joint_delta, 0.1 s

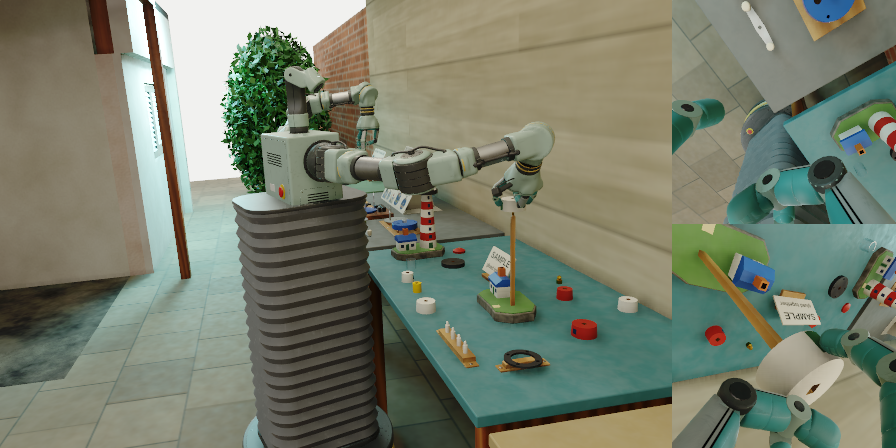R joints 86 86 -73 67 -96 119 62, 405 -565 318, 27 58 -77, 33 70 63, 56, tips 0 26 104, 37 17 149, -37 17 149. L joints 133 56 -121 89 -108 119 -29, 474 400 387, -1 0 -100, 96 -28 -1, 77, tips 0 -27 104, 49 -27 147, -49 -28 146. Torso joints 416. Base. Camera -584 -1684 643, 38 90 -23, 91 -40 -7

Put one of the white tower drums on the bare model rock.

R459512485514560429513485t500500500i486497498m513497498 L500500500500500500500501t500500501i500500500m500500500 B500500500
